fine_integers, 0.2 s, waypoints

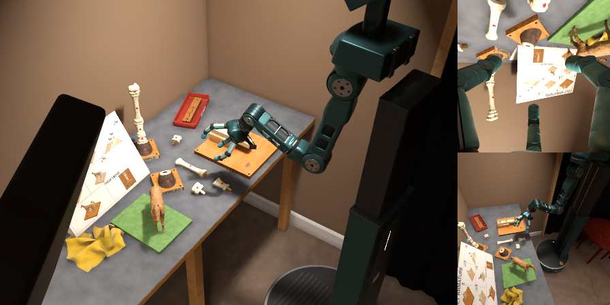R 513 139 1010, 56 51 -65, -18 84 51, 94, tips 0 -55 152, 47 27 153, -48 28 152. Base. Camera -533 1208 2252, 51 -56 -65, -74 -67 0
51250,13883,100965,-151,23999,7434,9359,0,-5528,15240,4731,2732,15259,-4795,2768,15224,0,0,0

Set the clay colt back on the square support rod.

50543,19547,100863,1349,23468,9398,9391,0,-5496,15239,4767,2744,15260,-4827,2779,15224,9,0,5
